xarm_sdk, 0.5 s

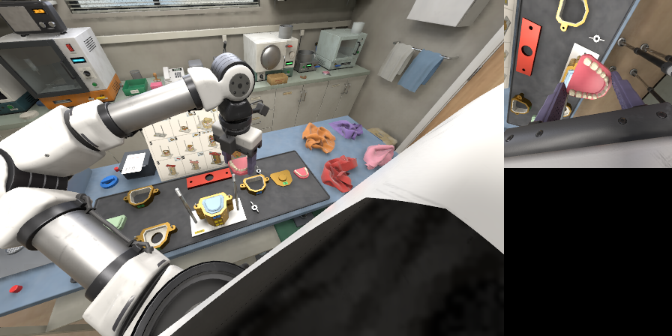R 518 -190 271, 0 1 -100, -92 -40 0, 68. Base. Camera 235 -44 612, 55 -37 -75, -56 -83 0
arm.set_servo_cartesian([517.9, -190.4, 271.2, -179.9, 0.4, -66.5])
arm.set_gripper_position(525)
base.move(0.0, 0.0, 0.0)

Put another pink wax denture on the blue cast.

arm.set_servo_cartesian([546.4, -97.1, 211.4, -179.9, 0.7, -66.5])
arm.set_gripper_position(495)
